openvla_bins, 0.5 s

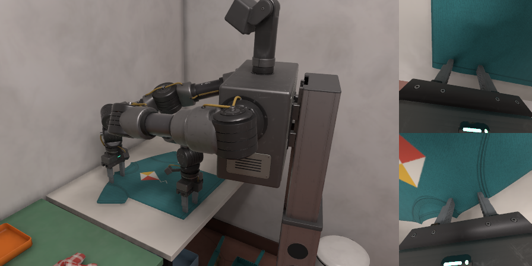R -355 189 1427, -1 91 40, -52 34 -78, 55. L -35 270 1248, -1 91 40, 52 -34 78, 55. Base. Camera 764, 1 -92 -40

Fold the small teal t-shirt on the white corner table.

128 128 128 128 129 127 104 128 128 128 128 129 127 103 128 128 128
